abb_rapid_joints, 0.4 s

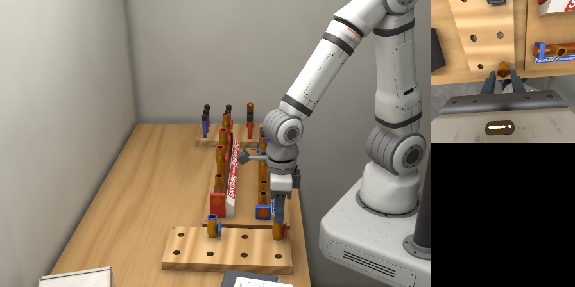R joints -60 6 137 0 36 28, 226 291 99, 0 0 -100, 54 -84 0, 33. Torso joints 473. Base. Camera -246 1136 749, 55 -71 -43, -80 -61 -2
MoveAbsJ [-60.4,6.5,136.8,-0.2,36.4,28.2], vmax, fine, tool0;
g_MoveTo 32.9;
Set_torso [472.9];
Set_base [0.0,0.0,0.0];

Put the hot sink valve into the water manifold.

MoveAbsJ [-60.2,9.4,137.9,-0.2,32.5,27.8], vmax, fine, tool0;
Set_base [-0.1,0.0,0.0];
